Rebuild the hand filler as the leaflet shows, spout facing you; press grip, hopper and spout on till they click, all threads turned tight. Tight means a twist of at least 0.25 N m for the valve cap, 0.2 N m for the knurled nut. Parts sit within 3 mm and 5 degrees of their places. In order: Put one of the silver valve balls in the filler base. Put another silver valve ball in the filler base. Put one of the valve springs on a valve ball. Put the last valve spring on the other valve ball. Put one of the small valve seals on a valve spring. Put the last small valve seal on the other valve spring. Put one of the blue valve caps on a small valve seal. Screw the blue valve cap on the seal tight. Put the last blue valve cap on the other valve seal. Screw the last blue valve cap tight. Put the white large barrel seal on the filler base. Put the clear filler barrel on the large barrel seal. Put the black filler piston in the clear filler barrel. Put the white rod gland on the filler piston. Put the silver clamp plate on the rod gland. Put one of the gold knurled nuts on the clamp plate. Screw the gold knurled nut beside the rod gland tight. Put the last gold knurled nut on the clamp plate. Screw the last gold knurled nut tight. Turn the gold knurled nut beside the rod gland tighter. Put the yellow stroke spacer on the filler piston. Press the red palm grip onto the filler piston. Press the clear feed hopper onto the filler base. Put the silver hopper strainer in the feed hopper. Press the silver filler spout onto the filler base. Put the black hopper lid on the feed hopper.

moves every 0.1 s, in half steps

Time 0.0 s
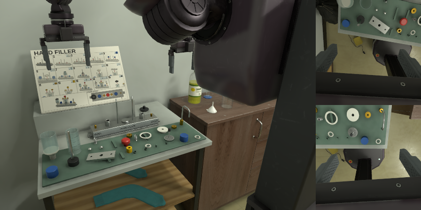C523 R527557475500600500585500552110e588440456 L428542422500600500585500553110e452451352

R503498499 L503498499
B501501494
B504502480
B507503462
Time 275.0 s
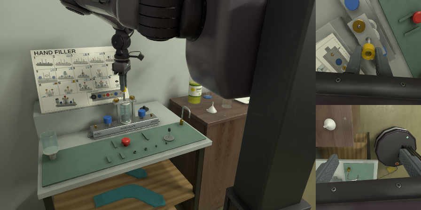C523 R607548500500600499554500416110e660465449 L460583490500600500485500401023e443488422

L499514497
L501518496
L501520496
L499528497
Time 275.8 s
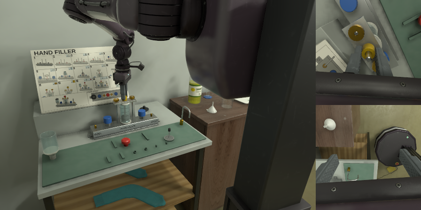C523 R607548500500600499554500416110e660465449 L460595490500600500485500401023e443494424

L499502497
hold
hold
L499500497500500500510
L499500497500500500509
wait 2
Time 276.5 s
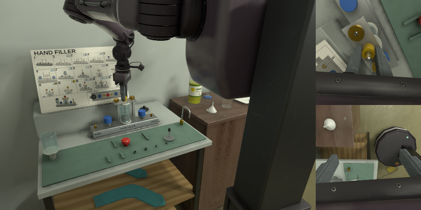C523 R607548500500600499554500416110e660465449 L460595490500600500485500401023e443495424

hold
L499498497
hold
hold
hold
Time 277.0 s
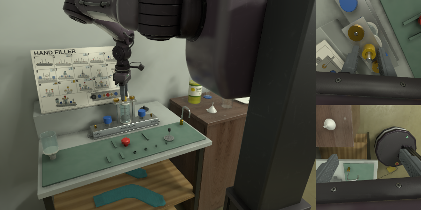C523 R607548500500600499554500416110e660465449 L460595490500600500485500401032e443495424

L499478497500500500522
L501454496
L503430481500498500500
L505424460e480462465
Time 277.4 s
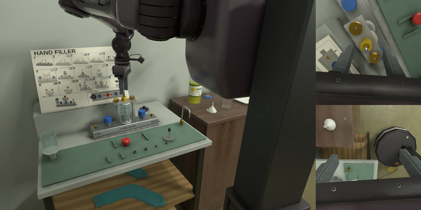C523 R607548500500600499554500416110e660465449 L460583488500600500486500401054e442490421

L507460435500496500500e470476451
L508512415500494500500e466504449
L510552416
L510574427498496499500
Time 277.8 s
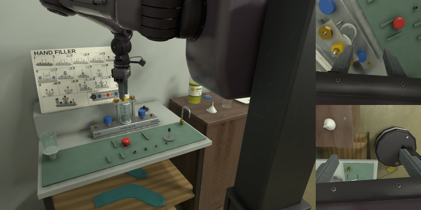C523 R607548500500600499554500416110e660465449 L463588471500600500489500401054e434490409

L508582433498496499500
L508582433500496500500
L511582433501496498500
L510580434501496498500
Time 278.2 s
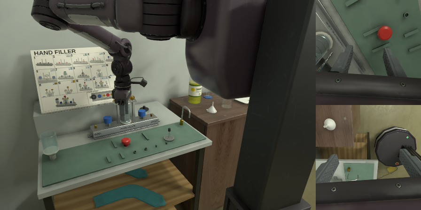C523 R607548500500600499554500416110e660465449 L464607457500600500492500400054e431498403

L506574440
L506564451500498500500e495538485
L505550467500498500500
L501534484
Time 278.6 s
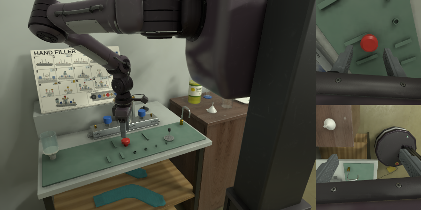C523 R607548500500600499554500416110e660465449 L466620448500600500494500400054e429506399

L502516494
hold
hold
L499498497
L499502497
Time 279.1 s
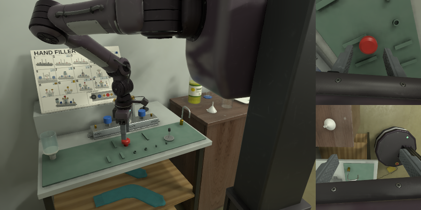C523 R607548500500600499554500416110e660465449 L466621447500600500494500400054e430507400

L498520499
L500538500
L501542498
L501536498
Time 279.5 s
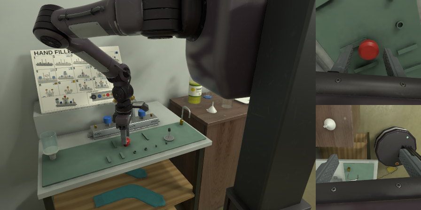C523 R607548500500600499554500416110e660465449 L466628448500600500494500400054e431510402

L501520498
hold
hold
L499498497502500501460
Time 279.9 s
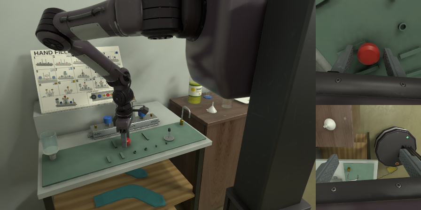C523 R607548500500600499554500416110e660465449 L466631447500600500494500400054e431512403

L499498497500500500460
L501500498500500500460
hold
hold
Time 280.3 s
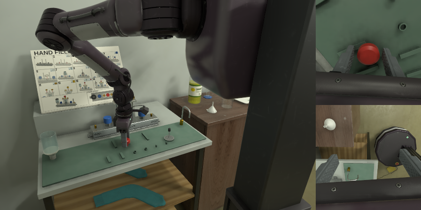C523 R607548500500600499554500416110e660465449 L466631448500600500494500400043e431512403

L499498497500500500460
L498498499500500500490
L501498498500500500490
L501498498500500500490
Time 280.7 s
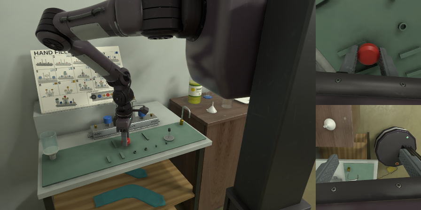C523 R607548500500600499554500416110e660465449 L466631447500600500494500400036e431512403

hold
hold
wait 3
L500480500
L499458504
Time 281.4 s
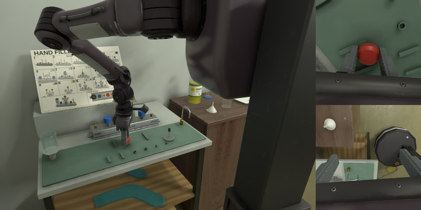C523 R607548500500600499554500416110e660465449 L466628448500600500494500400036e431511402

L497436519e494466498
L496424536e501462513
L493420551
L493420558
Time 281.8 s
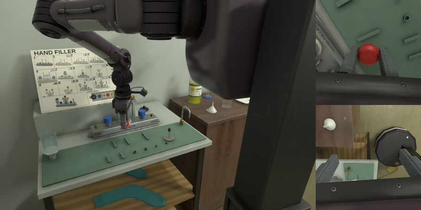C523 R607548500500600499554500416110e660465449 L464611457500600500494500400036e430504403

L493422562
L494422560
L492422559
L492422559
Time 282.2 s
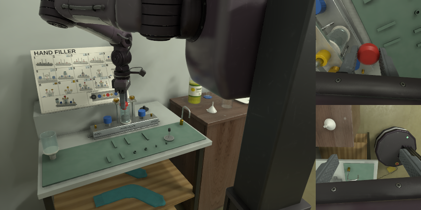C523 R607548500500600499554500416110e660465449 L462594471500600500494500400036e433497408

L494422560e526462541
L493428562e534448546
L491448564e537460549
L491470561
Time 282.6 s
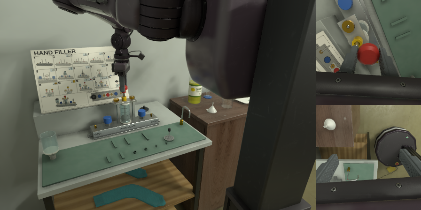C523 R607548500500600499554500416110e660465449 L461581485500600500494500400036e439488417

L494494542
L496510521
L497510505
hold
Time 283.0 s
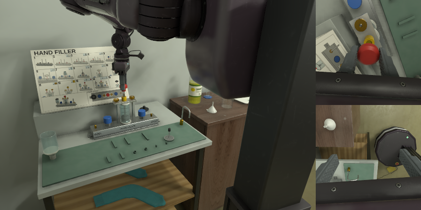C523 R607548500500600499554500416110e660465449 L460582490500600500494500400036e443489422

hold
hold
L501506498
L499512497
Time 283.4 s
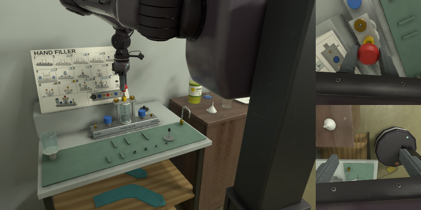C523 R607548500500600499554500416110e660465449 L460583490500600500494500400036e443489422

L501516496
L501514496
L499514497
L499514497
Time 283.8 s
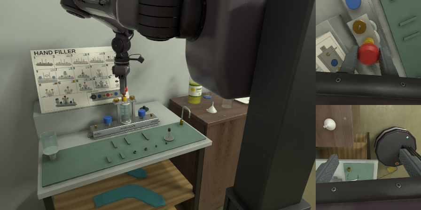C523 R607548500500600499554500416110e660465449 L460587490500600500494500400036e443491422

L499514497
L499512497
L499514497
L499512497
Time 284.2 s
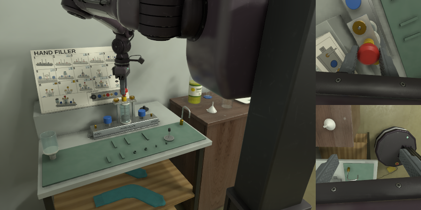C523 R607548500500600499554500416110e660465449 L460587490500600500494500400036e443491423

hold
hold
L499504497
L499500497500500500512
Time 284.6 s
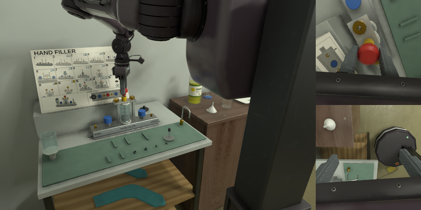C523 R607548500500600499554500416110e660465450 L460587490500600500494500400036e443491423

L499498497
hold
hold
hold
